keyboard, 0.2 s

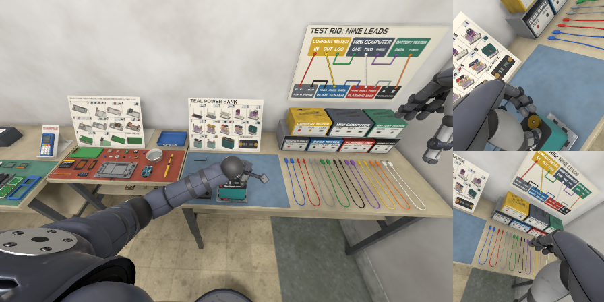R 316 181 223, 0 100 0, 34 0 94, 96, tips 15 -12 123, 21 106 124, 4 106 125, -13 107 122, -28 104 102. L 77 616 429, 1 100 0, -42 0 -91, 25, tips 15 -26 124, 24 -67 125, 7 -67 125, -10 -40 65, -22 -40 58. Base. Camera 740, 0 71 70, 100 0 0

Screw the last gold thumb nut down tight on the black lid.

L> f2 q21 x5 thumb 0 -4 0 index 0 4 0 middle 0 5 0 little 1 1 2
